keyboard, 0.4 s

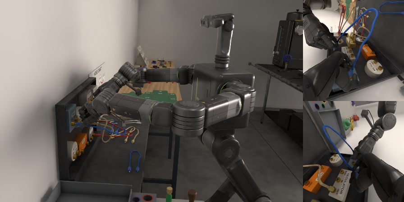R -229 391 1138, -72 70 2, -4 -1 -100, 0, tips 17 37 106, 19 55 108, 7 45 63, -10 43 56, -22 42 51. L -267 436 1022, -71 71 4, -5 0 -100, 13, tips 17 -27 107, 17 -67 108, 6 -43 74, -10 -40 66, -21 -39 59. Base. Camera 1513, 1 29 96, 100 -4 0

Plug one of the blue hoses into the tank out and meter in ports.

R> f49 s29 L> d15 r30 s23 i3 e3 j2
